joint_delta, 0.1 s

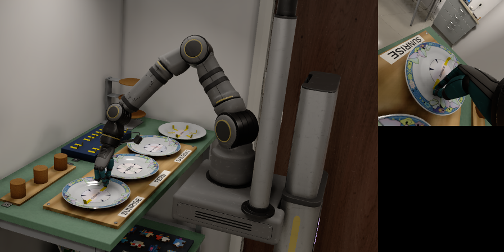R joints 32 38 39 113 11 32 -91, 432 96 24, -2 -14 -99, 14 98 -14, 0, tips 13 33 105, 14 43 106, 5 37 58. Torso joints 540. Base. Camera -238 1326 731, 30 -89 -34, -94 -34 8

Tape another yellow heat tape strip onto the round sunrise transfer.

R500500500500500500500500t500503499i500496499m500500501 B500500500
